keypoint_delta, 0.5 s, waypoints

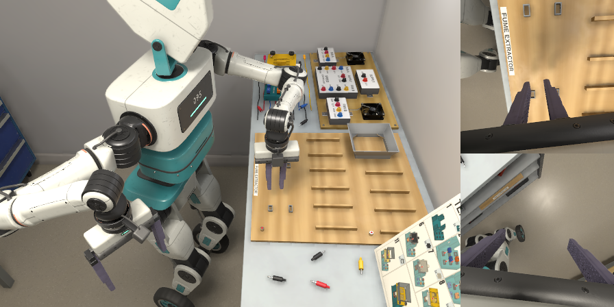R -262 764 445, 0 100 0, -74 0 -68, 128. L 89 916 802, 0 100 -2, 100 0 2, 27. Base. Camera 993, -4 69 72, 100 6 0

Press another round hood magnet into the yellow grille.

R501500499498500501500500500 L496518429500500510500500502 B500500500
